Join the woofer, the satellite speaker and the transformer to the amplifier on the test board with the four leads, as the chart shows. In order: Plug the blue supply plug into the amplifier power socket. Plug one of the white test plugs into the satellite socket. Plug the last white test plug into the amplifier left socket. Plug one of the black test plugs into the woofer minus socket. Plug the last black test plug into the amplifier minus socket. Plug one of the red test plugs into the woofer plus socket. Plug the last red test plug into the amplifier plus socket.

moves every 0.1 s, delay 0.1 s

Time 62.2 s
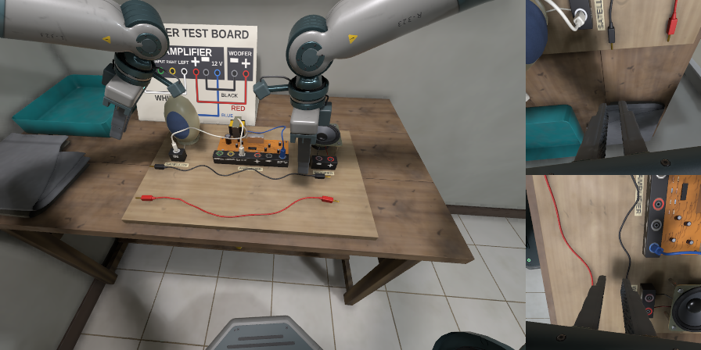C550 R527601343520598496521500598025e586495325 L409588362443582500500500400018e381508315

R523510509497493478500
R522512514497493480500
R519511514498494483500e473518515
R514508512499496487500e483520514
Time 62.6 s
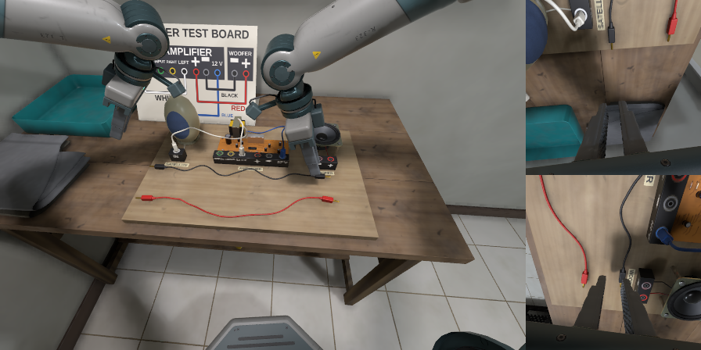C550 R533604346541591494514500599025e574498330 L409588362443582500500500400018e381508315

R509505507500497492500e491517510
R505502504
hold
hold
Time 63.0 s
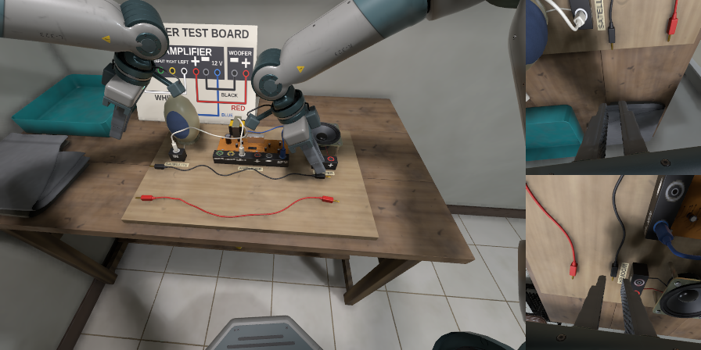C550 R536606349549587495510500599025e572502332 L409587362443582500500500400018e381508315

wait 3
R501499499
L501499499
hold
R501499499
hold
hold
R501506498500501499500
R501513498
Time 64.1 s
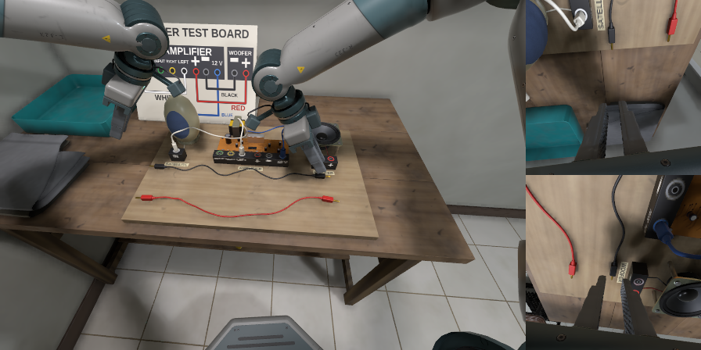C550 R537607349550587495511500599025e572502332 L409587362443582500500500400018e381508315

R501520498
R501522499
R501519498499500500500
R501513499e502516507
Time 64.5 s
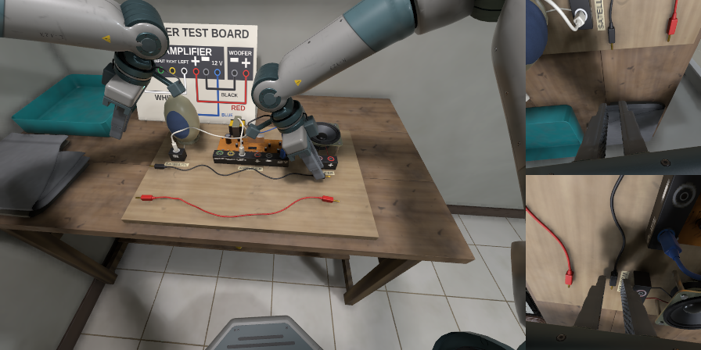C550 R537613348550586494511500599025e571506334 L409588362443582500500500400018e381508315

Re504513505
hold
R501500499
hold
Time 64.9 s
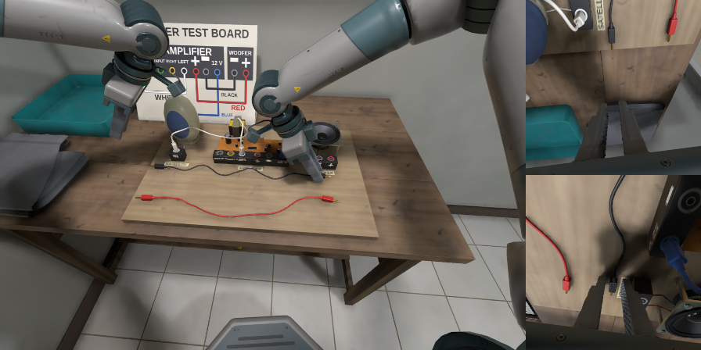C550 R537615348550586494511501599025e572509336 L409587362443582500500500400018e381508315

hold
R501500499500500500475
hold
hold
hold
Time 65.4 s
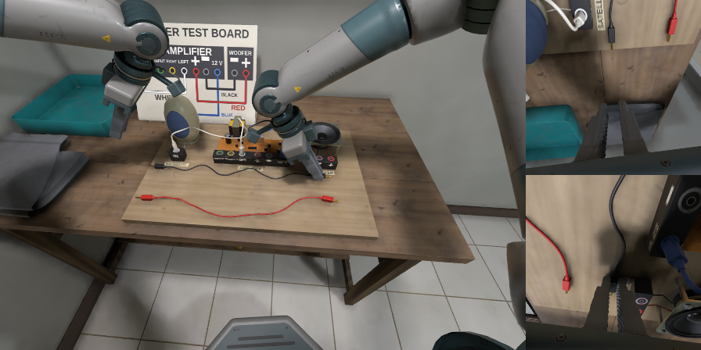C550 R537615348550586494511501599011e572509336 L409587362443582500500500400018e381508315

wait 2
R501496499501501501500 L509501498
R501492499501501502500 L519503498
R501485499501502505500 L533506497
R501480500501502508500 L543508496
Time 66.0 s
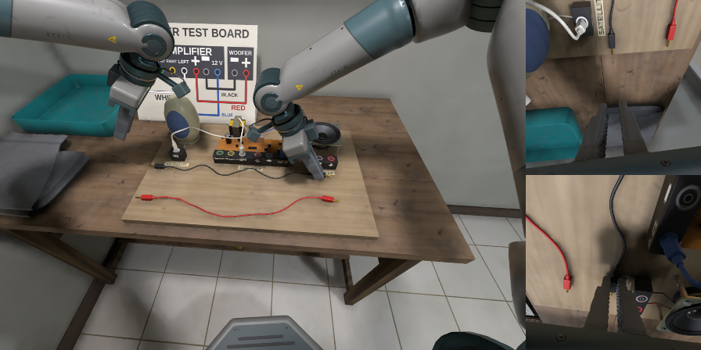C550 R537613348548587494512500599011e574508335 L414589362443582500500500400018e385508317

R501479501502504512500 L542509495
R501481502503505515500 L533507496
R501485503503506519500 L519504497
R501488504504507521500 L509501498
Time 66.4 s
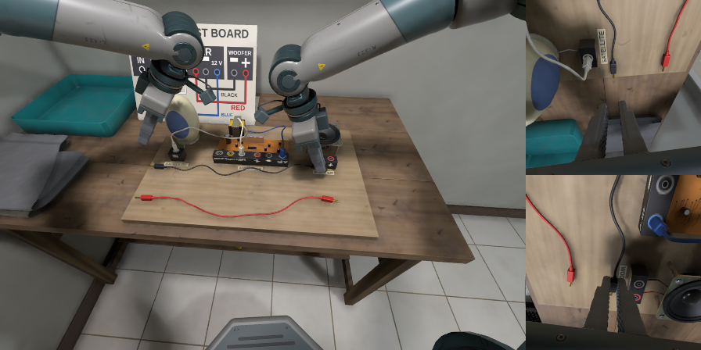C550 R537606349530595495518499598011e587504330 L426592361443582500500500400018e393509323

R501490504504507522500
R501490505505507523500 L501499499
R500490505505507523500e555511477
R501491505506507523500
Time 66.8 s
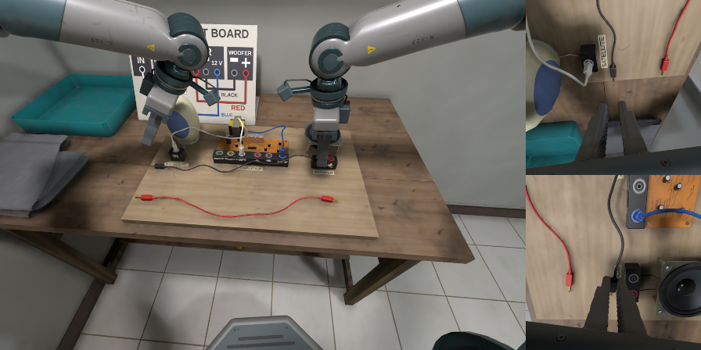C550 R537603351503600500527499596011e607508322 L426592361443582500500500400018e393509323

R500491505506507522500
R500491504507507522500
R500491505507507522500
R500491505508507522500
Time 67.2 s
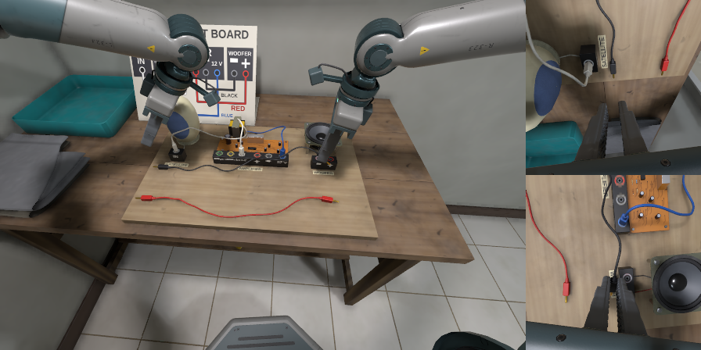C550 R537601353481598508534499594011e624514312 L426592361443582500500500400018e393509323

R500491505508507522500
R500491504509508522500
R501491504509507522500
R500490504510507521500e535527466
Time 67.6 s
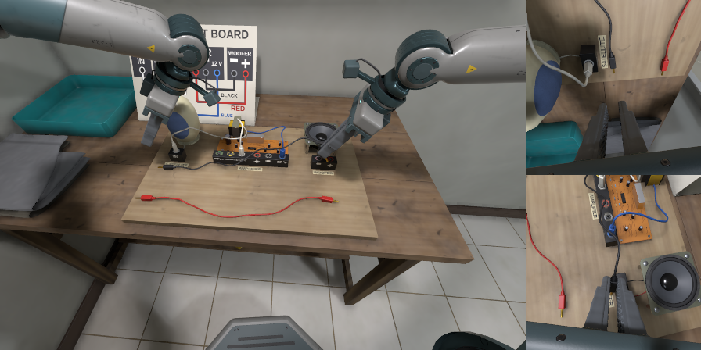C550 R537598355458588521543499590011e639523301 L426592361443582500500500400018e393509323

R500491505510507521500e531527467
R500492505510507521500
R500495505511507521500
R500498505511507520500
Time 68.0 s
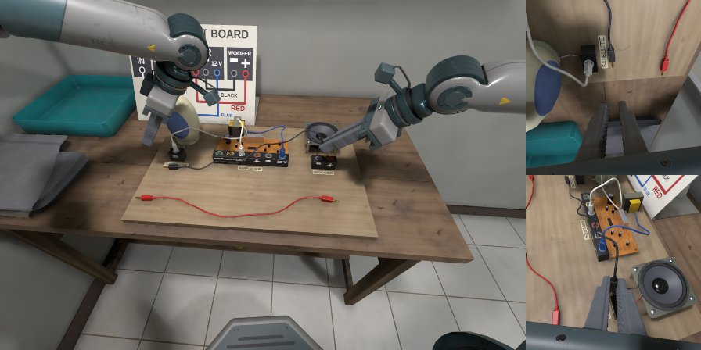C550 R538596357441572535550500586011e649533289 L426592361443582500500500400018e393509323

R499502504511507519500
R499505503510506517500
R499505501508505513500
R499504500506503509500
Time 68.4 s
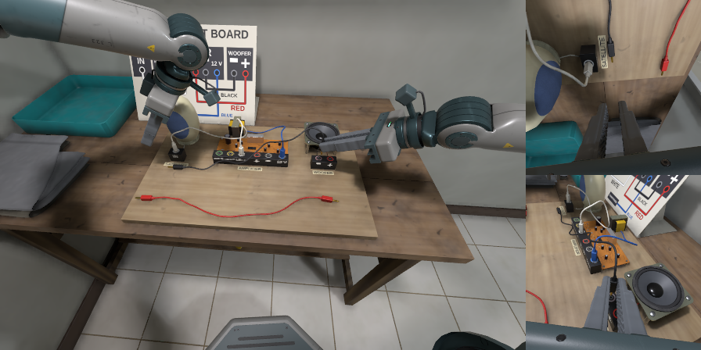C550 R538598359431553549557500582011e654543281 L426592361443582500500500400018e393509323

R499502500504502505500
hold
R499499499
hold
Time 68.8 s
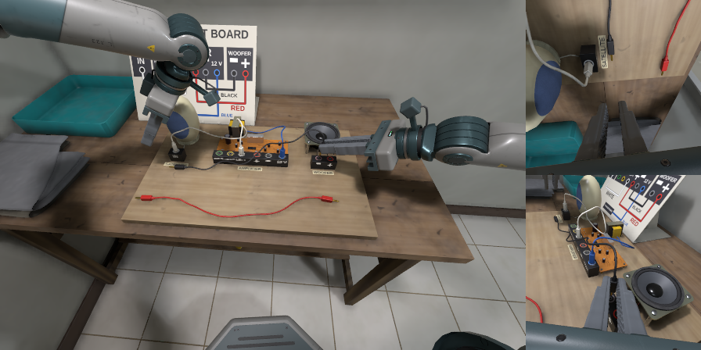C550 R538598359429550551558500581011e655547280 L426592361443582500500500400018e393509323

hold
hold
hold
hold
R498499499 L498500499
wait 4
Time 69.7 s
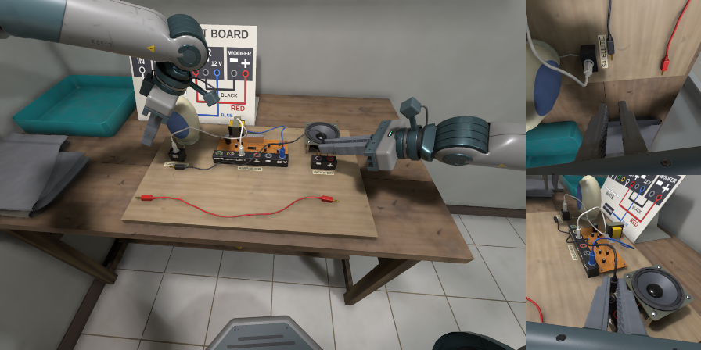C550 R538598359430550551558500581011e655547280 L426592361443582500500500400018e393509323

R499500499
R499502499 L499499499
R499504499
R499506499
R499507499
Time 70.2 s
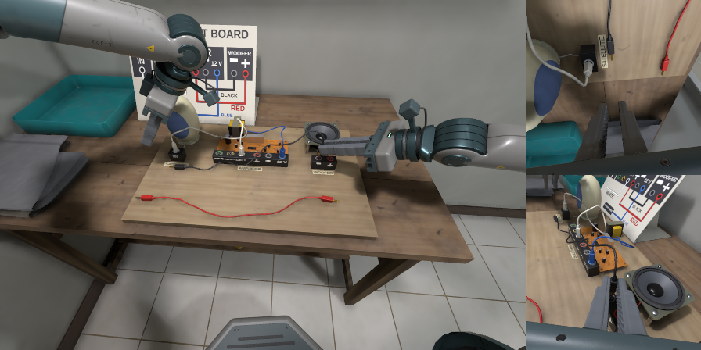C550 R538599359430550551558500581011e655547280 L426592361443582500500500400018e393509323

R499508499
R499510499
R498513499499500499500
R498514499
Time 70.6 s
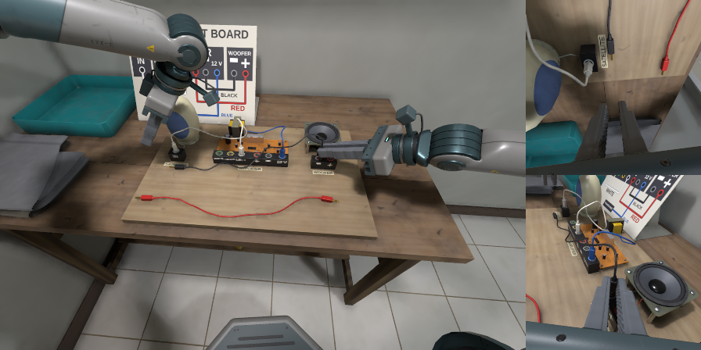C550 R538603360430550551558500581011e655549281 L426592361443582500500500400018e393509323

R498514500498500498500e495501509
R498512500e495499508
R497511500498500498500
R497508500498500498500
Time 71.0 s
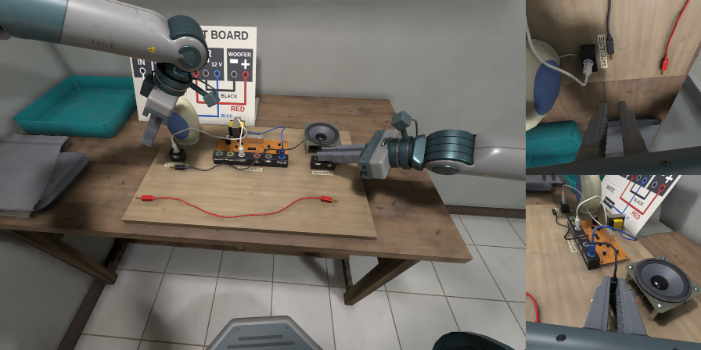C550 R537605360430550551558500581011e654550282 L426592361443582500500500400018e393510324

hold
R498504499499500499500
R499501498500500500500
R500498498500500501500
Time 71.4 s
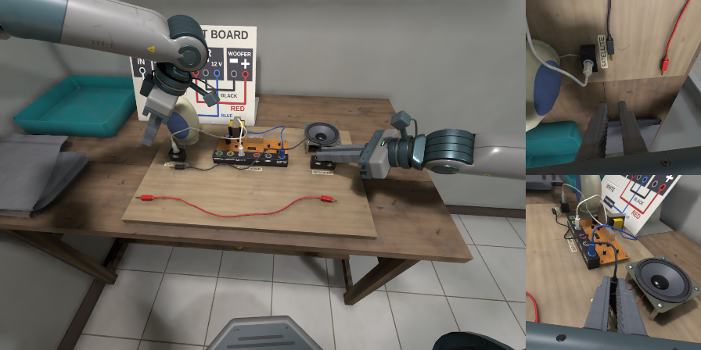C550 R537605360430550551558500581011e654550282 L426592361443582500500500400018e393510324

R500496498500500501500
hold
hold
hold
R499496498501500501510
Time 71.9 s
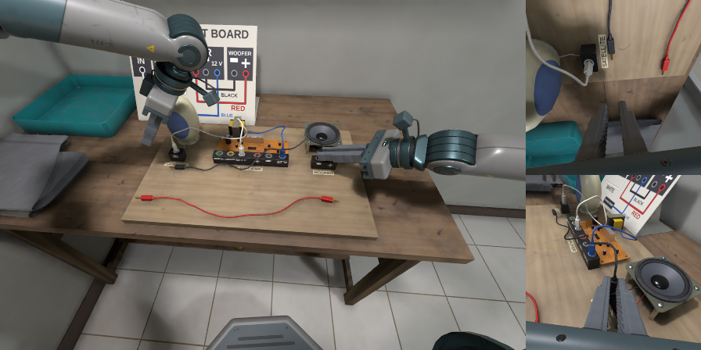C550 R538605359430550551558500581011e654550281 L426592361443582500500500400018e393509323

R499496498501500501508
hold
hold
R501499499 L502499499500500500503
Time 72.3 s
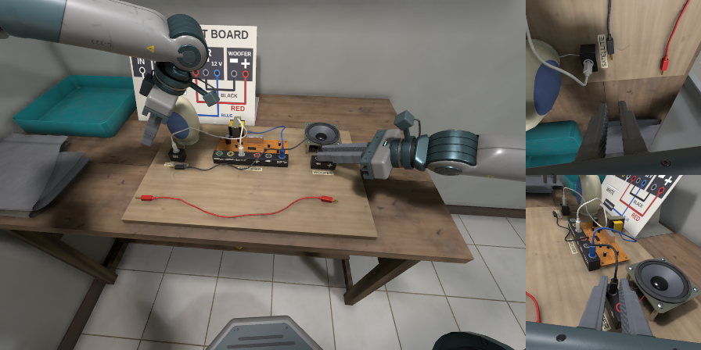C550 R538604359429549551558500581019e655550281 L426592361443582500500500400018e393509323

R502497497 L506498498500500501500
R506494494 L514501496500501502500
R511490491 L524508495500502504500
R514487489 L530519495500503505500e538508519
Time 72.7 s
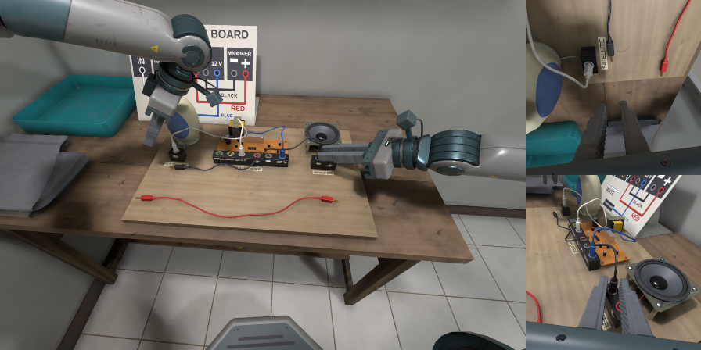C550 R539603358429549551558500581019e656549278 L429592360442581501499500400021e397510325

R516485488 L531529495500503506500
R514487489 L526532495
R510490491 L518528496500502503500
R505493493 L510520497
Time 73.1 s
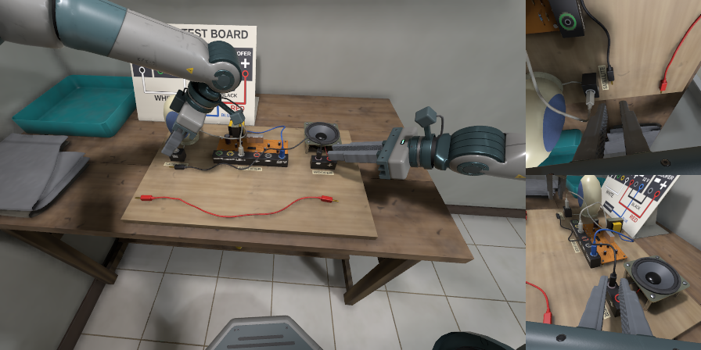C550 R544599355429549551559500581019e658547270 L439601359436577502496500400021e409514332

hold
hold
hold
hold
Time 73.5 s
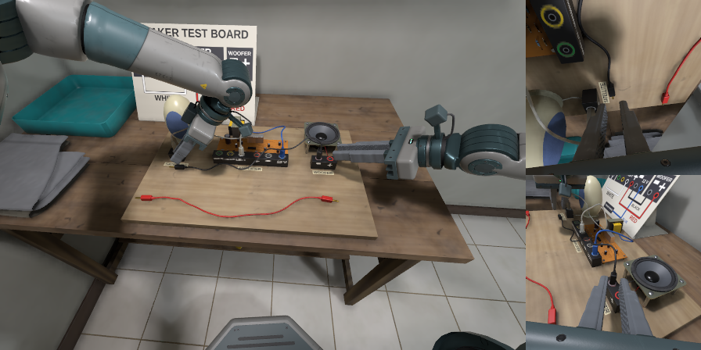C550 R545598354429549551558500581019e659547268 L441605359436577503495500400021e411516333

L500506499
L500513499500499500500
L500520499
L500523500
L499520499
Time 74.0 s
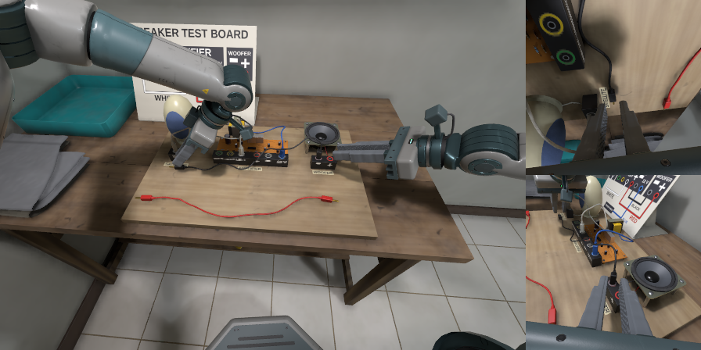C550 R545598354429549551558500581019e659547268 L441610359436577502496500400021e412520334

L499513499501500500500
L499507499
hold
hold
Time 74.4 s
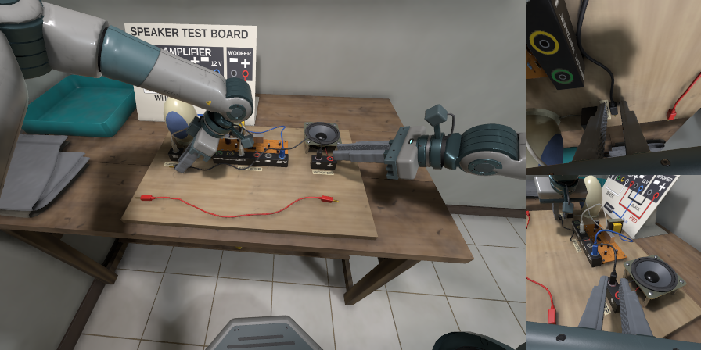C550 R545598354429549551558500581019e659547268 L441615359436576503496500400021e412523335

hold
L500500499500500500479
hold
hold
hold
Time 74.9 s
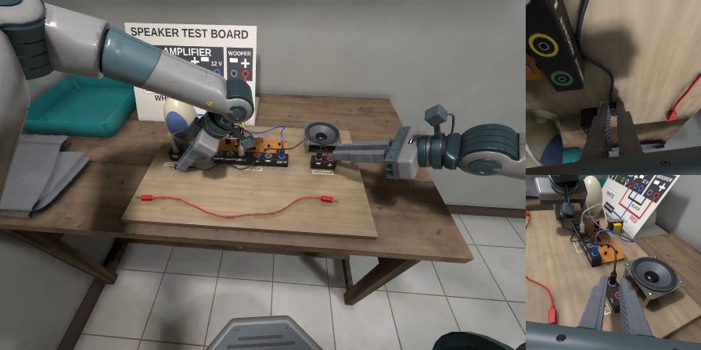C550 R545598354429549551558500581019e659547268 L441615359435576503496500400011e413523335

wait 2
R501499498499499498506 L499496500500500498500
R503498496497499495500 L499492499500499497500
R505496493494498491500 L500484498500498495500
R507496490492496487500e496483508 L503477496501496493500
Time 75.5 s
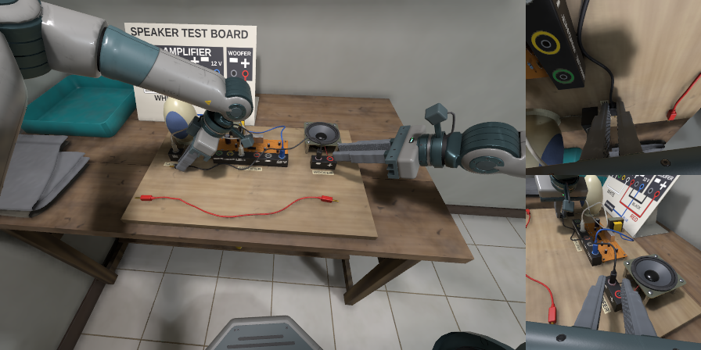C550 R546598353430552549558500582025e659545268 L441613359437578502497500400011e411521334

R510494488490495484500 L508472492501494489500
R512494486489495481500 L514469488501492486500e480480487
R513493484488495480500 L519467484501491483500
R513494484488494479500 L523467482501490481500
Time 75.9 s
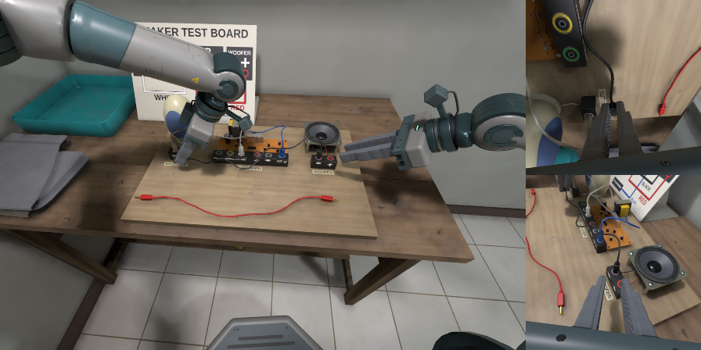C550 R550596349439570538553500585025e657538272 L444604356448585499504501400011e404514330

R513494485488494479500 L526471482502489479500
R513494486488495479500 L527474484503489479500
R513494485489495478500 L528481489503489479500
R513494485489495478500 L529486494504489479500
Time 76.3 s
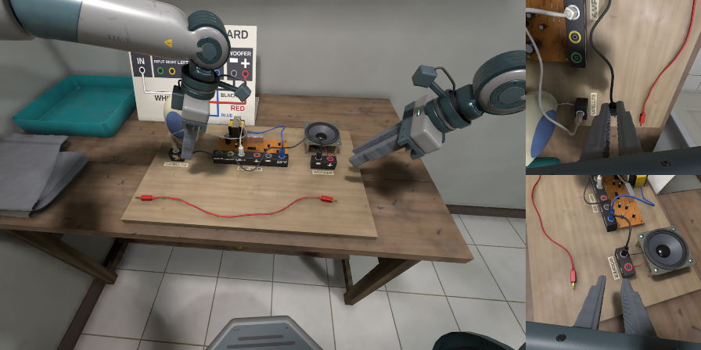C550 R555594344456587524547500588025e652529280 L454594350470595496516501401011e395511325

R513493485490494478500 L529491498505489479500
R513494486490494478500 L529494500505489479500
R514493486491494478500e470465528 L529495500506490479500
R514494485491495477500 L529495501507490479500
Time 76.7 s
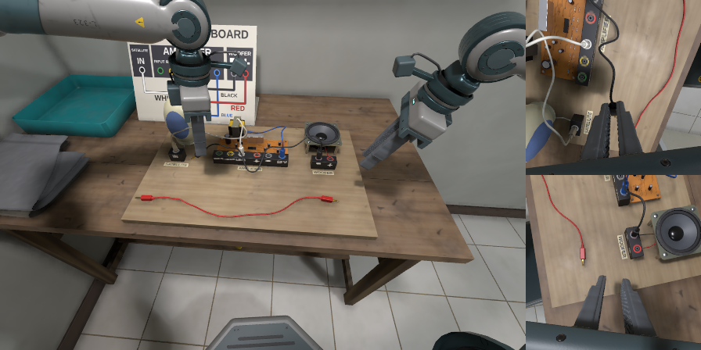C550 R559592339478597510541500591025e645518289 L464591350494600499530501404011e387513322

R513493485491495477500 L529495501508489479500e480509491
R513494485491495477500 L529495501509489480500
R513494486492495477500 L530495501509489480500
R514494485492494477500 L530496501510489480500
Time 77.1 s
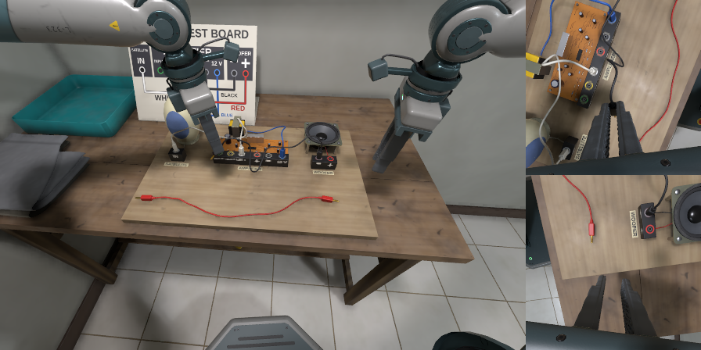C550 R564591334504600498535500594025e634507298 L474590350517598509542501409011e381516319

R514494485493494477500 L529496502510489481500
R514493485493495477500 L529496501511490481500
R513494486494495479500 L530497503512490482500
R511494488495495481500e465483519 L530499505512490482500
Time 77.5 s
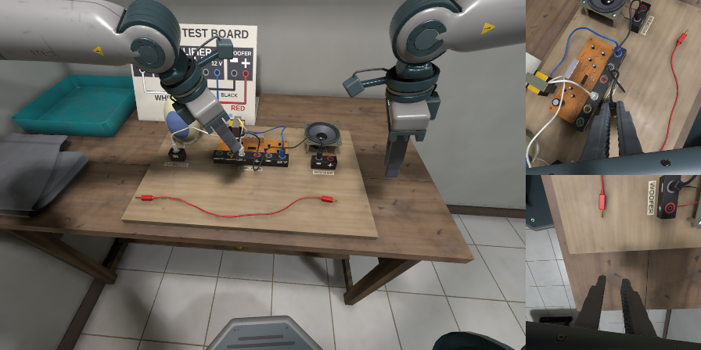C550 R570589329534594490528500596025e622500306 L486589351538589526555501416011e377520318

R509495490496496485500 L531505510512489482500
R506496493497498489500 L531510515513489483500
R504498495498499494500 L530516520513490484500
L528519523512491486500e512549518
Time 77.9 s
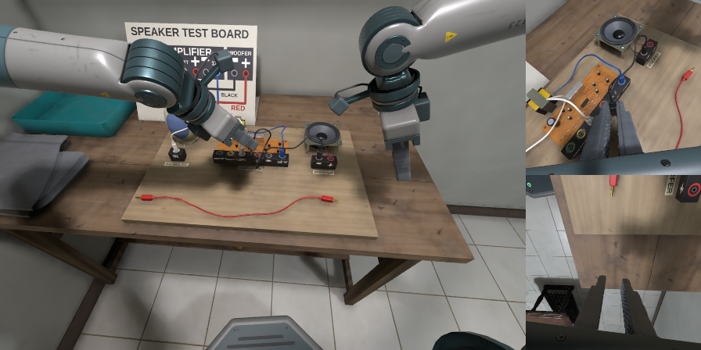C550 R572587327547588488525500597025e615496310 L495591355549577541564500423011e379531322

L522517521510493489500e510544514
R500499499 L515513515507495492500e507533509
L508507508505497495500
hold
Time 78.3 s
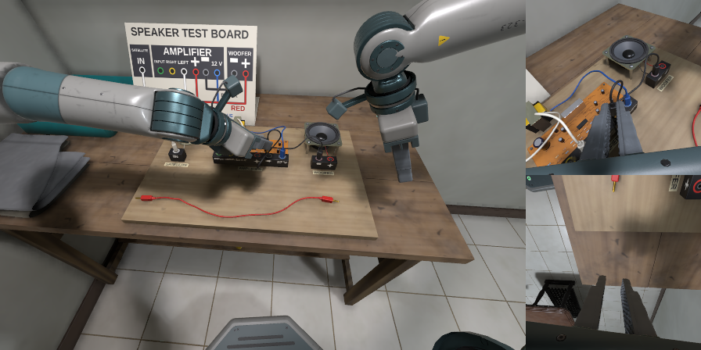C550 R572588326548587488525500597025e614496310 L502597362555565552570499428011e382543326

hold
hold
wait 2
L499501500
L499503500
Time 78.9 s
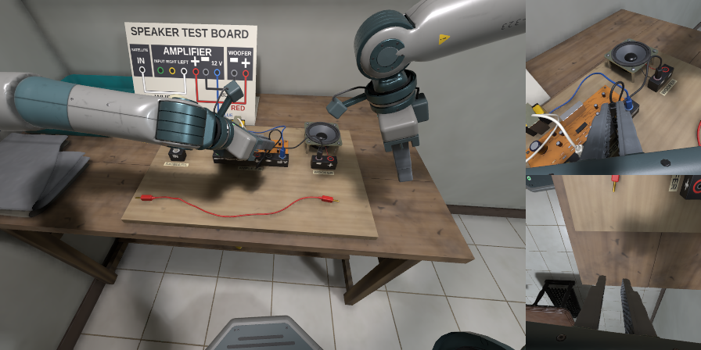C550 R572587326548587488525500597025e614496310 L503597362555564554570500429011e382544326

L499506500
L500507499
L500507499
L500508499
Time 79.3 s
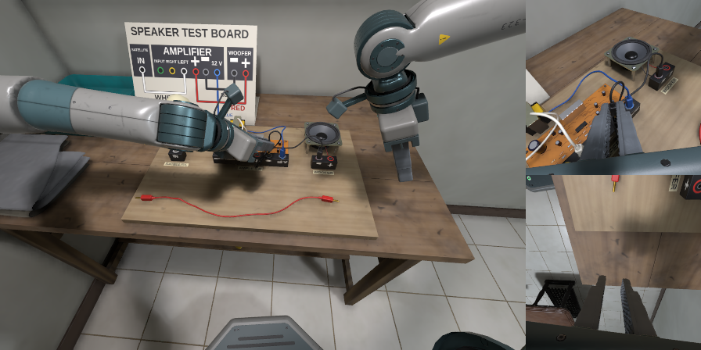C550 R572587326548587488525500597025e614496310 L503600362555564554570500429011e382546326

L500511500499500501500
L500514500
L501515500499500501500
L501516500499500501500
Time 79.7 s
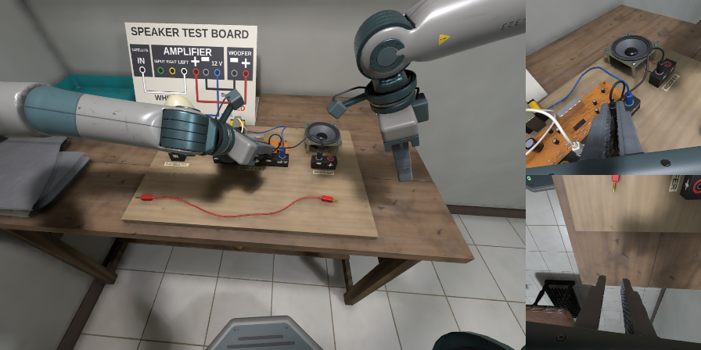C550 R572587326548587488525500597025e615496310 L503603363555564554570500429011e382549327

L501514501498500502500e505504504
L501514501e505501503
hold
hold
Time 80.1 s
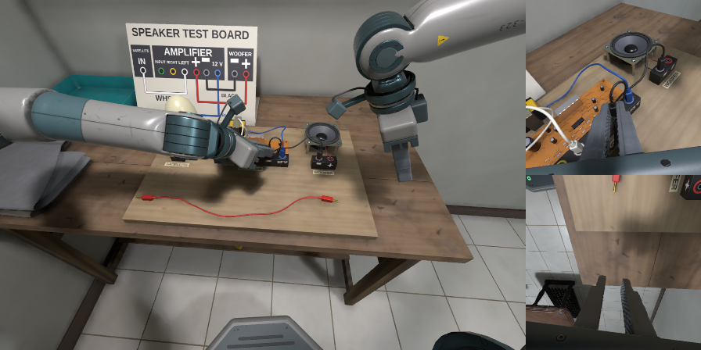C549 R572588327548587488525500597025e614497311 L503604363555564554570501428011e382550327

L500508500498499501500
L500505499499499500500
L499502499
L499500499500500499500
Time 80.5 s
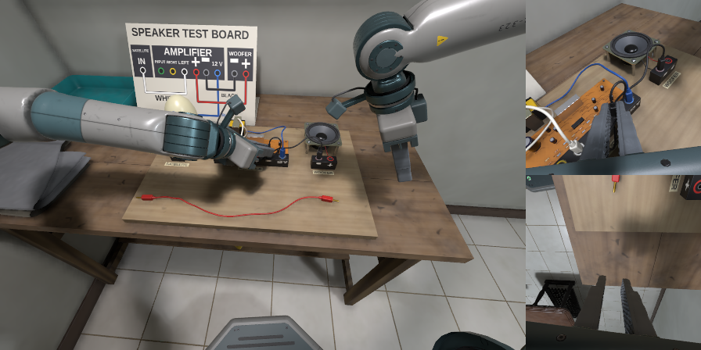C550 R572588327548587488525500597025e614497311 L503604363555563555570500429011e382550327

hold
hold
hold
hold
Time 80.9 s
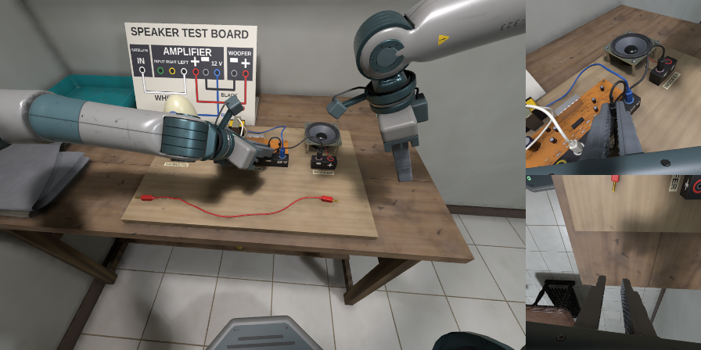C550 R572588326548587488525500597025e614496310 L503604363556563554570500429011e381551326

L499497499
L499495499
L499493498
L499492498
L499491498
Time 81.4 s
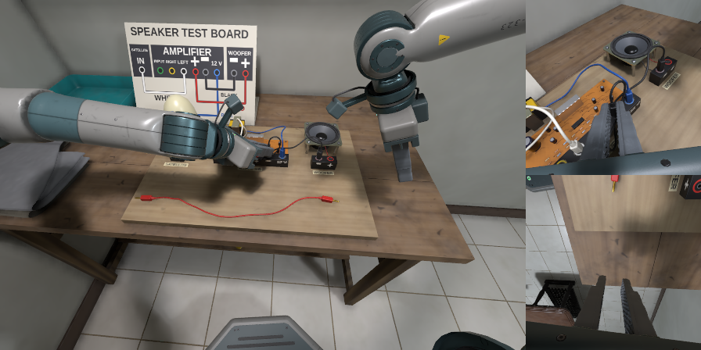C550 R572588326548587487525500597025e614496310 L503603362555563554570500429011e381550326

L499491498
hold
hold
hold
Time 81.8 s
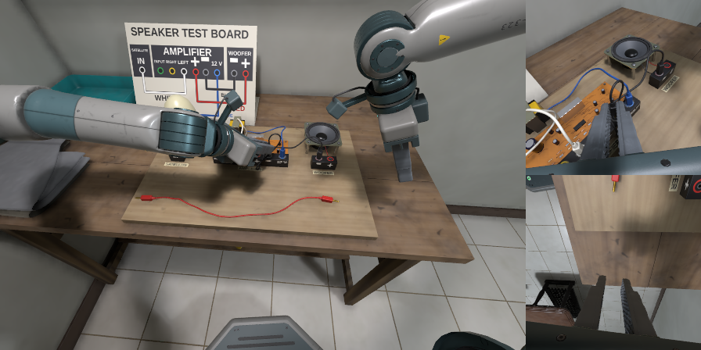C550 R572588326548587488525500597025e614496310 L503601362556563554570500429011e381549326

hold
L500502499
L500505500499500501500
L500508500498500502500e505499503
Re498501502 L500511500e505499503
L500513500498500502500
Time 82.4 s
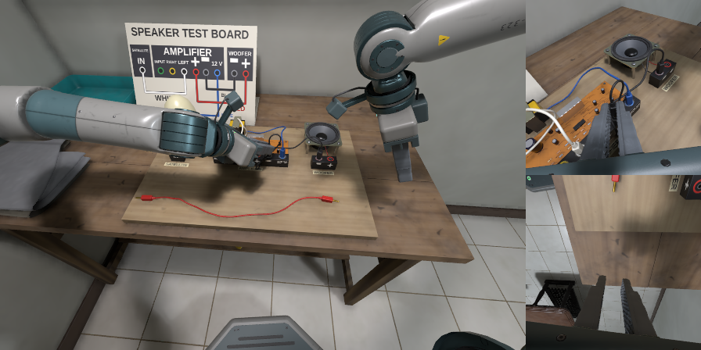C550 R572588326548587488525500597025e614497311 L503603363555564554570500429011e382550326

L500513500
L501513500498500502500
L501513501
hold
